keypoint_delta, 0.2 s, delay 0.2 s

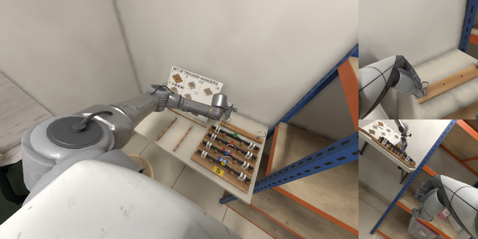R 299 782 -218, 23 87 44, 41 -50 76, 26, tips 15 30 134, 25 71 135, 6 72 136, -11 72 131. L 336 648 547, 23 96 -15, -55 0 -83, 0, tips 18 -43 123, 19 -59 124, 7 -47 80, -11 -43 71. Base. Head 33 51. Camera 1593, 0 78 63, 100 0 0

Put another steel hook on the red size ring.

R500500500498502497502498504t500500500 L500498499501501501501501501t501493498i501507497m500500497r500500497 B500500500
